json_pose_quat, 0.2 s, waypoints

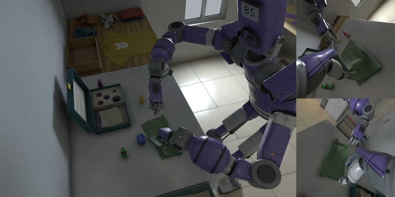R 513 -112 103, 21 -4 -98, 17 98 0, 29, tips 15 17 124, 15 77 125, 6 43 74, -10 40 66. L 535 93 70, 28 -1 -96, 0 100 -1, 0, tips 12 -37 125, 17 -49 125, 6 -44 66, -10 -42 58. Base. Camera 711 624 971, -15 -68 -72, -96 27 -5
{"right": {"position": [0.513, -0.112, 0.103], "rotation": [0.105, 0.087, 0.991, -0.010], "gripper": 0.029, "thumb": [0.015, 0.017, 0.124], "index": [0.015, 0.077, 0.125], "middle": [0.006, 0.043, 0.074], "ring": [-0.010, 0.040, 0.066]}, "left": {"position": [0.535, 0.093, 0.070], "rotation": [0.140, -0.001, 0.990, -0.007], "gripper": 0.000, "thumb": [0.012, -0.037, 0.125], "index": [0.017, -0.049, 0.125], "middle": [0.006, -0.044, 0.066], "ring": [-0.010, -0.042, 0.058]}, "base": [0.000, 0.000, 0.000]}

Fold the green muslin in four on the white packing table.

{"right": {"gripper": 0.028, "thumb": [0.015, 0.016, 0.124]}, "left": {"position": [0.529, 0.098, 0.064], "rotation": [0.139, -0.001, 0.990, -0.007], "thumb": [0.016, -0.048, 0.122], "index": [0.018, -0.041, 0.122], "ring": [-0.010, -0.043, 0.058]}}
